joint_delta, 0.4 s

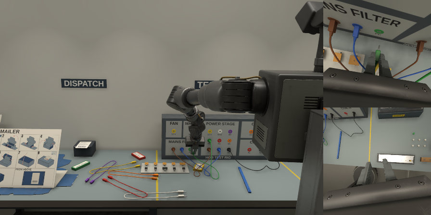R joints 125 76 -101 132 -79 9 130, 435 -395 410, 38 20 -91, 34 -94 -6, 30. L joints 80 34 -118 70 -35 -17 131, 683 347 83, 46 4 -89, 8 -100 0, 11. Torso joints 917. Base. Camera -763 466 683, 97 5 -22, 6 -100 2

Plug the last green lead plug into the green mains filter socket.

R500499500499500500500500 L496489502454504530481489 B500500500
